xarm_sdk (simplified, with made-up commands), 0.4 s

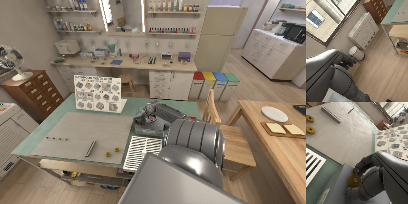R 405 -480 102, 0 -1 -100, 98 19 -1, 33, tips 13 16 104, 19 63 105, 5 62 105, -9 34 56, -18 33 50. L 383 414 421, 0 0 -100, -100 0 0, 81, tips 13 10 103, 18 -89 104, 3 -90 105, -11 -90 102, -24 -88 86. Base. Head -62 42. Camera 90 -75 757, 34 -66 -67, -89 -46 0
right.set_servo_cartesian([405.0, -480.2, 102.5, -179.7, 0.3, 101.2])
right.set_gripper_position(350)
right.move_thumb(12.9, 16.5, 104.4)
right.move_index(19.4, 62.5, 105.4)
right.move_middle(5.2, 62.0, 105.4)
right.move_ring(-8.6, 33.5, 55.7)
right.move_little(-17.7, 33.0, 49.9)
left.set_servo_cartesian([383.3, 414.2, 420.9, 179.9, 0.0, -90.1])
left.set_gripper_position(850)
left.move_thumb(12.6, 10.4, 103.3)
left.move_index(17.7, -89.0, 104.2)
left.move_middle(3.3, -89.5, 105.2)
left.move_ring(-10.6, -90.1, 102.1)
left.move_little(-23.7, -87.9, 85.7)
base.move(0.0, 0.0, 0.0)
head.move(-62.4, 42.0)

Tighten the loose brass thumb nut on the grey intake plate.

right.set_servo_cartesian([405.7, -480.8, 103.6, -180.1, 0.0, 104.7])
right.set_gripper_position(347)
right.move_thumb(12.9, 16.4, 104.4)
right.move_index(19.6, 62.1, 104.9)
right.move_middle(5.3, 61.4, 105.3)
right.move_little(-18.0, 32.7, 49.6)
left.set_servo_cartesian([383.6, 414.7, 420.7, 180.0, -0.1, -90.1])
base.move(-0.1, -0.1, 0.0)
head.move(-62.3, 41.9)
